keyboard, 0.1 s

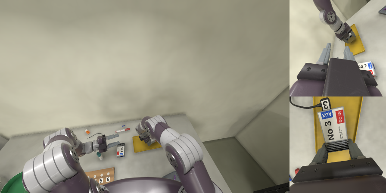R 24 862 437, 22 97 9, 44 -2 -90, 60. L -190 704 366, 90 18 40, 10 81 -58, 43. Base. Camera 915, 0 65 76, 100 0 0

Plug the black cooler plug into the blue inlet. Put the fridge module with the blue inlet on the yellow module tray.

R> x10
